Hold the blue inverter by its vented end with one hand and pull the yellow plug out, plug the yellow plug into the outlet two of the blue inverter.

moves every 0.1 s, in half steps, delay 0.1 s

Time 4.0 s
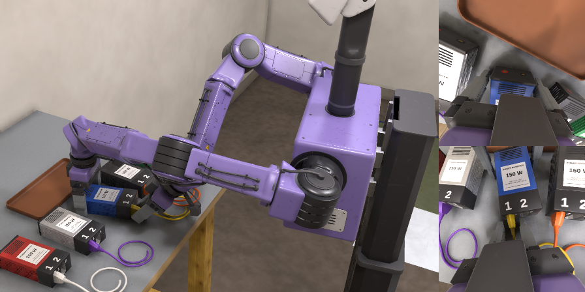C533 R458738528436576511517500599034e524644581 L424739539500600500517500599094e486664487

hold
R500500500500500500466 L502500500500500500460
L502500500500500500460
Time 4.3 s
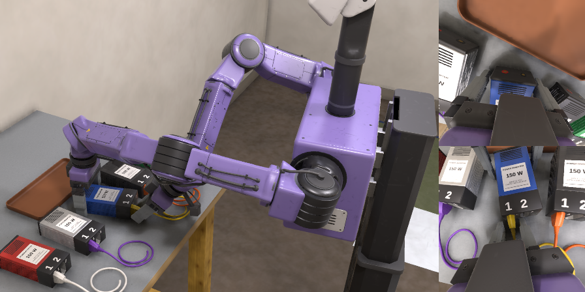C533 R458738528436576511517500599019e524644581 L424739539500600500517500599094e486664487

L500500500500500500460
L500500500500500500490
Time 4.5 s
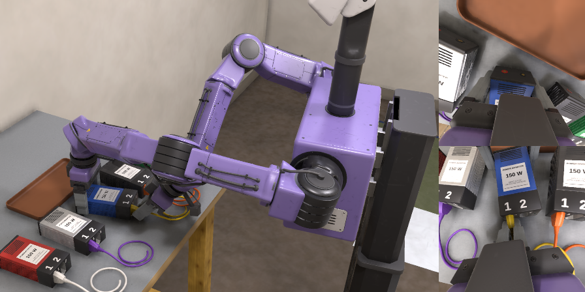C533 R458738528436576511517500599012e524644581 L424739539500600500517500599079e486664487

L500500500500500500490
L500500500500500500490
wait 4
R510500500
R518500497
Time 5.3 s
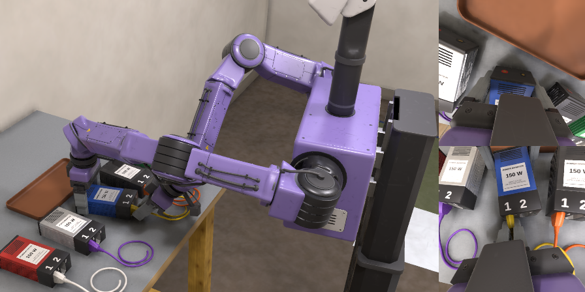C533 R458738528436576511517500599012e524644581 L424739539500600500517500599079e486664487

R530500495
R542500492
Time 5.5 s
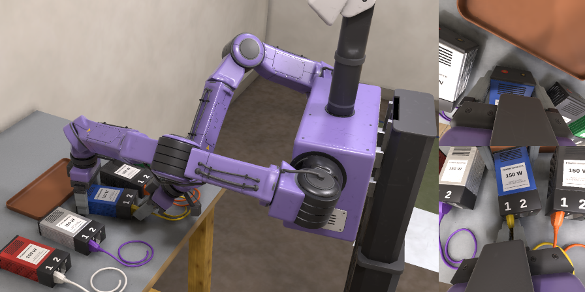C533 R459738528436576511517500599012e524644581 L425739539500600500516500599079e486663486

R550500490
R548500492
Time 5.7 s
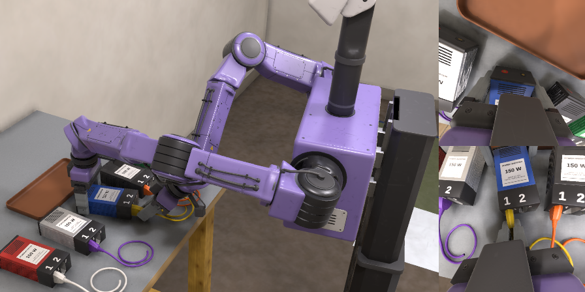C533 R464738527436576511516500599012e525642580 L424739539500600500517500599079e486664487

R538500497
R532500503
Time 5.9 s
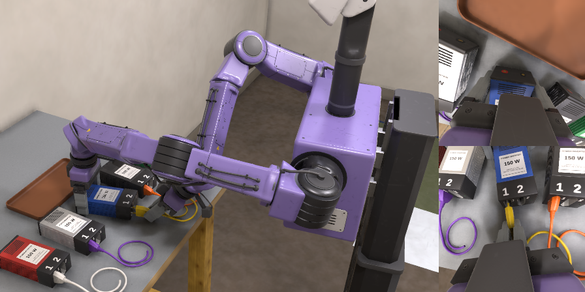C533 R467738527436576511516500599012e525641580 L424739539500600500517500599079e486664487

R523500513
R515500523
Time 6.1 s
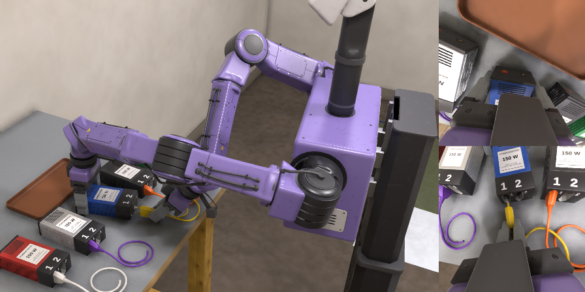C533 R470738527436576511516500599012e526640581 L424739539500600500517500599079e486664487

R507502532
R499500534
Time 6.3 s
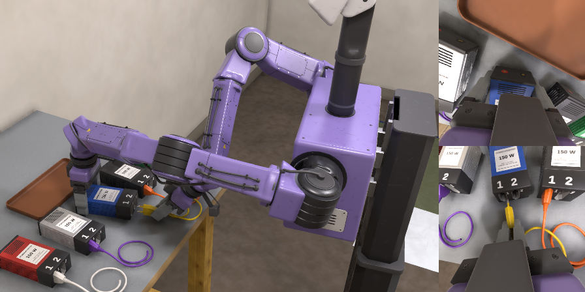C533 R471738530436576511516500599012e526639583 L424739539500600500517500599079e486664487

R489500526
R479500519
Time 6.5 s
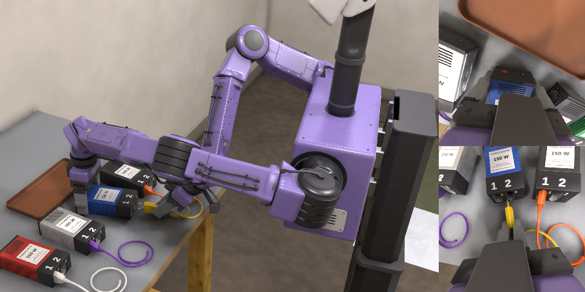C533 R470738533436576511516500599012e526639584 L424739539500600500517500599079e486664487

R474500511
R476500507
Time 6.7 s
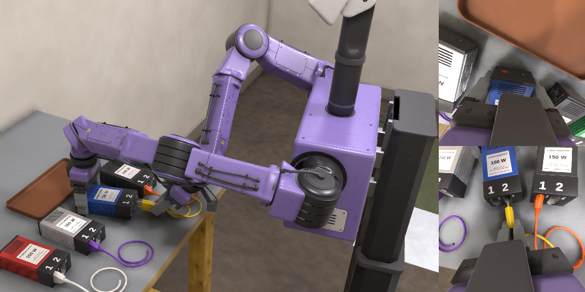C533 R468738534436576511517500599012e526639585 L424739539500600500517500599079e486664487

hold
hold
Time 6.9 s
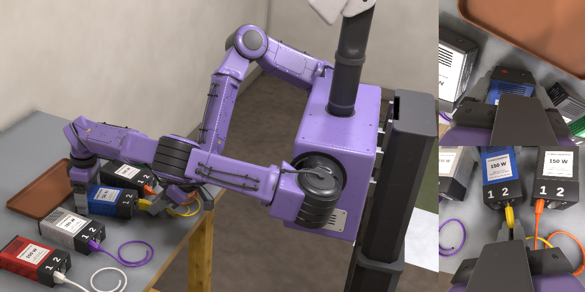C533 R466738534436576511517500599012e526640586 L424739539500600500517500599079e486664487

R498500500
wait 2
R494500500
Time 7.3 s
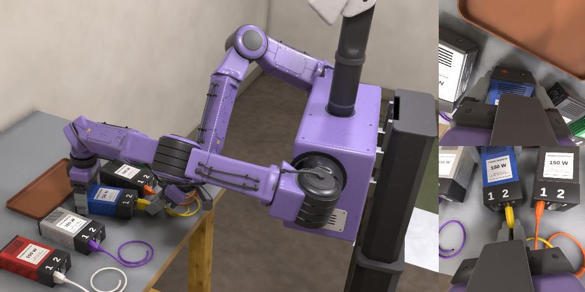C533 R466738534436576511517500599012e526640586 L424739539500600500517500599079e486664487

R490498500
R484498501
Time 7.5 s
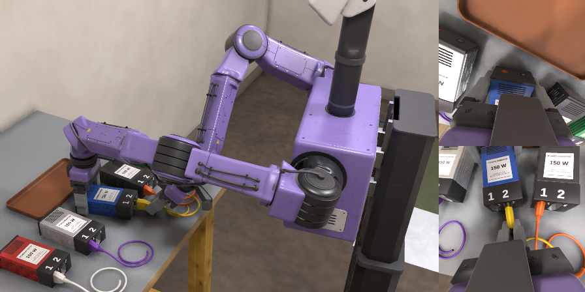C533 R465738534436576511517500599012e525640586 L424739539500600500517500599079e486664487

R480498503
R476500503
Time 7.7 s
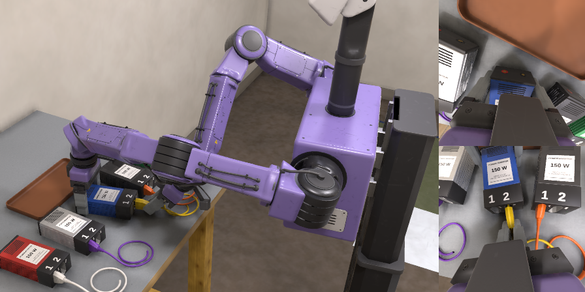C533 R464738534436576511517500599012e525641586 L424739539500600500517500599079e486664487

R472500505
R470500505
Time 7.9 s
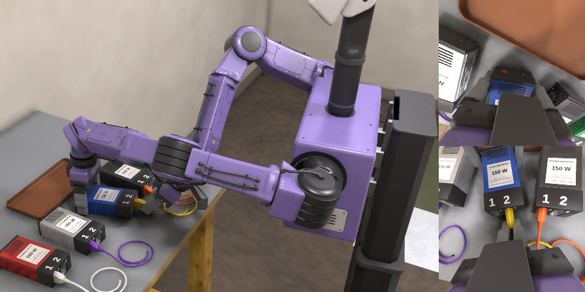C533 R462738534437577511517500599012e525641586 L424739539500600500517500599079e486664487

R468500505
R470500505
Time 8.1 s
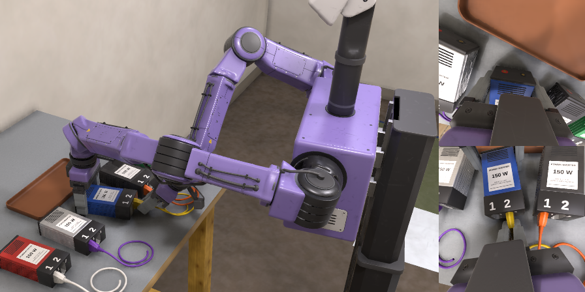C533 R460738535437577511516500599012e525642586 L424739539500600500517500599079e486664487

R470500505
hold
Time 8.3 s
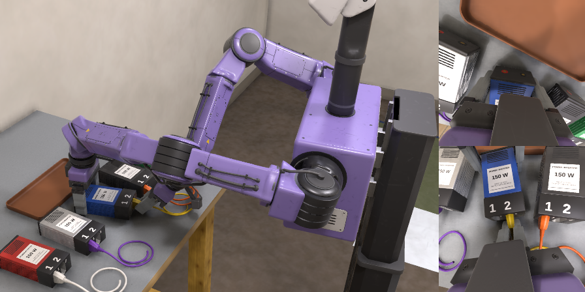C533 R458738535437577511516499599012e524642586 L423739539500600500517500599079e486664487

hold
R492500504
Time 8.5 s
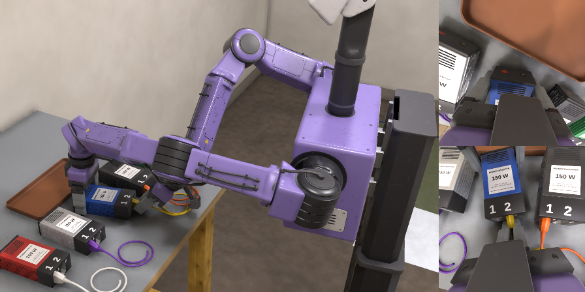C533 R458738535437577511516499599012e524643586 L423739539499600500517500599079e486664487

R502500502
R508500502
R512500500
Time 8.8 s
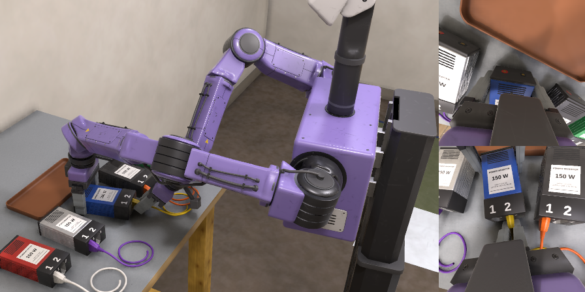C533 R458738535437577511516499599012e524642586 L423739539500600500517500599079e486664487

R510500500
hold
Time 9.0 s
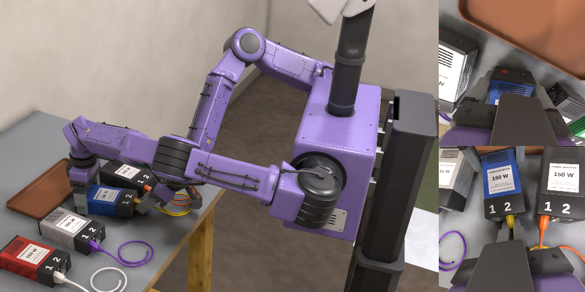C533 R459738535437577511517500599012e525642586 L424739539500600500517500599079e486664487

hold
R504498498500500500528 L500500500500498500515
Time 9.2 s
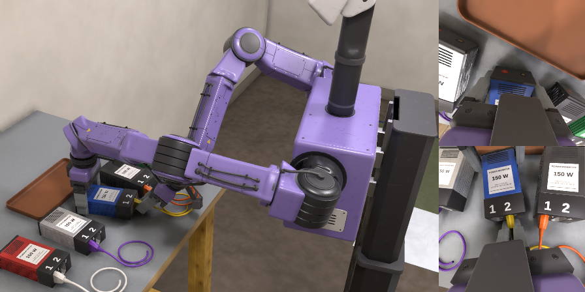C533 R459738535437576511517500599012e525642586 L424739539500600500517500599079e486664487

hold
hold
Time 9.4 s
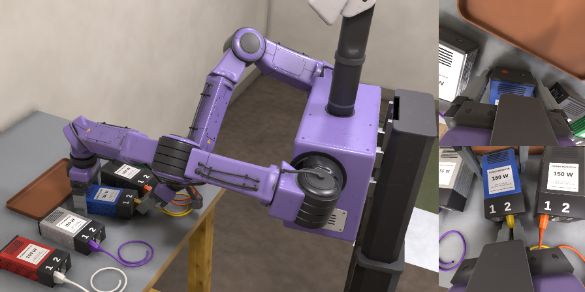C533 R460738535437577511517499599040e525642586 L424739539500600500516500599094e486664487

R502500500
R504498500 L500496500
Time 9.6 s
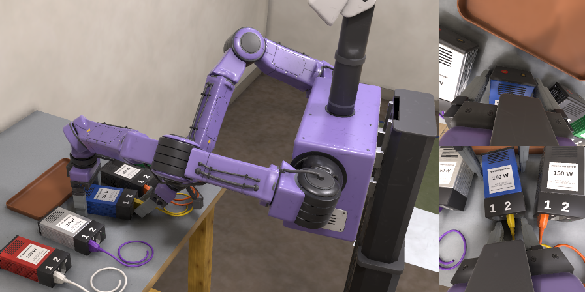C533 R460738535437577511517500599040e525642586 L424739539500600500516500599094e486664487

R520480497 L500482500
R540458496 L500464500
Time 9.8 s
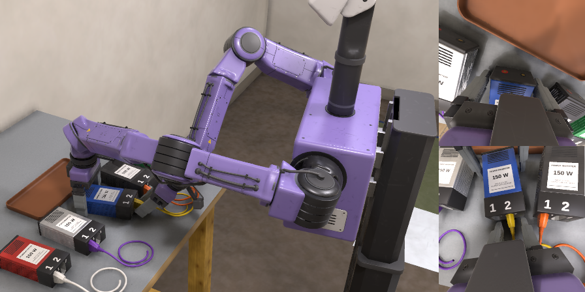C533 R461737535437577511517500599040e525641586 L424738540500600500516500599094e486663487

R562434496 L500440500
R576426497 L502424500
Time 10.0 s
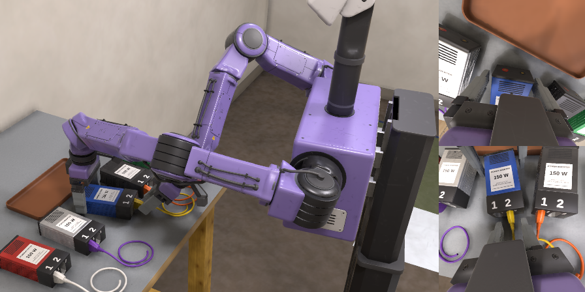C533 R465732534436576511516500599040e527636587 L424734539500600500516500599094e486661486

R576426499 L502412500
R566438501 L502412500e508464492
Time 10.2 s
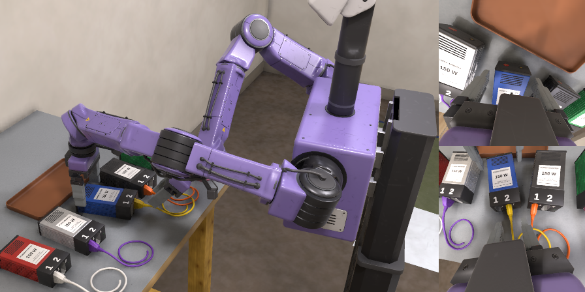C533 R472726534436576511516500599040e531631589 L424727540500600500516500599094e487657486

R544460502 L500420500e508472494
L500434500
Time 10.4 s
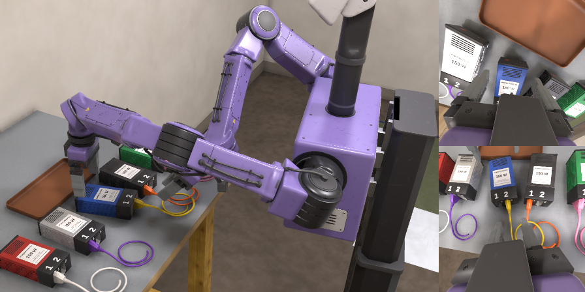C533 R477721534436576511516500599040e534627590 L424719539500600500516500599094e488654485

R506494502 L498458500
L500480500
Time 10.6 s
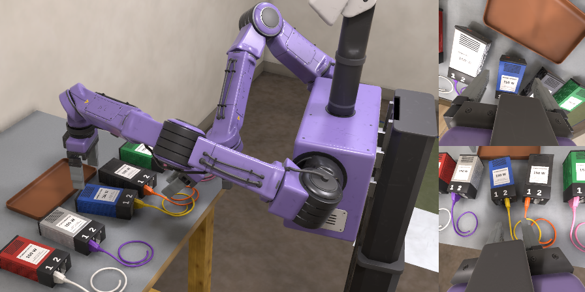C533 R478720534436576511516500599040e534626591 L424714539500600500516500599094e488653485

hold
hold
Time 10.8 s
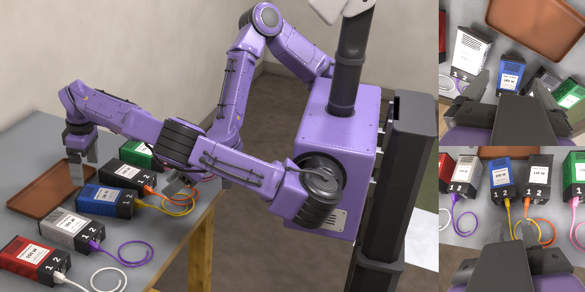C533 R478720534437577511517500599040e534626591 L424714539500600500516500599094e488653485

R500500500
hold
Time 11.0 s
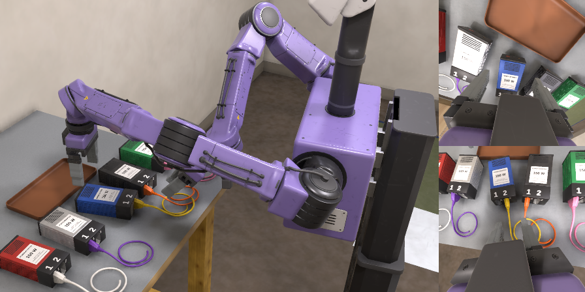C533 R478720534437577511517500599040e534626591 L424714539500600500516500599094e488653485

hold
hold
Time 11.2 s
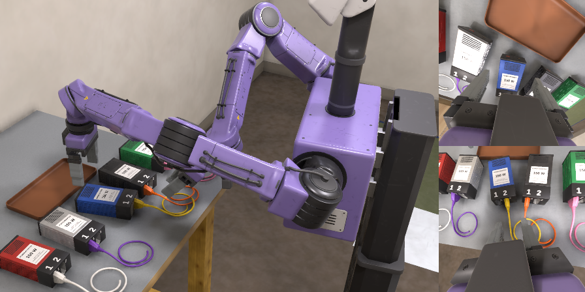C533 R478720534437577511517500599040e534626591 L424714539500600500516500599094e488653485

hold
L500500500
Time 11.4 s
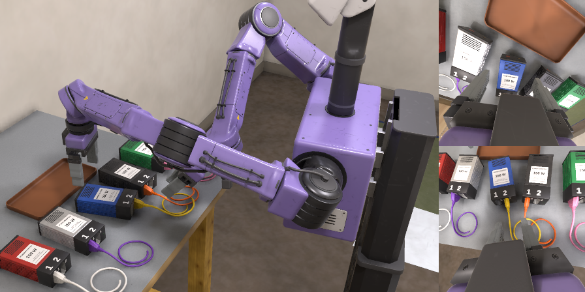C533 R478720534437577511517500599040e534626591 L424714539500600500516500599094e488653485

hold
hold
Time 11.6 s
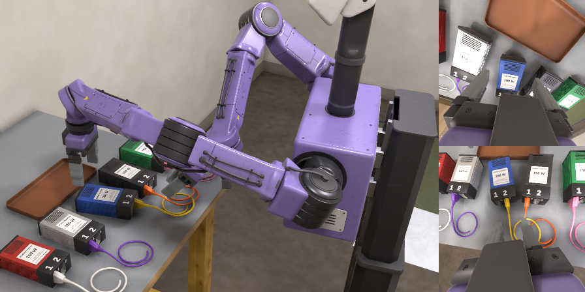C533 R478720534437577511517500599040e534626591 L424714539500600500516500599094e488653485

done
